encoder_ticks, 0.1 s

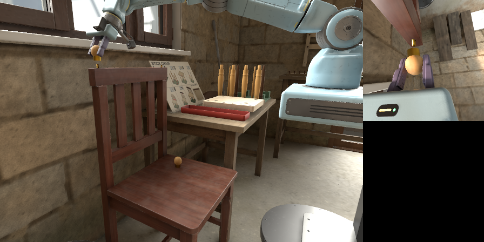R joints -12 67 42 44 -34 71 -77, 697 392 923, 2 49 -87, -100 2 0, 32. Torso joints 484. Camera 115 872 892, 49 -83 -25, -86 -51 1
1911,2814,2527,2548,1663,2853,1173,32,484

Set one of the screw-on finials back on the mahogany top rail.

1912,2814,2528,2553,1664,2848,1176,0,484
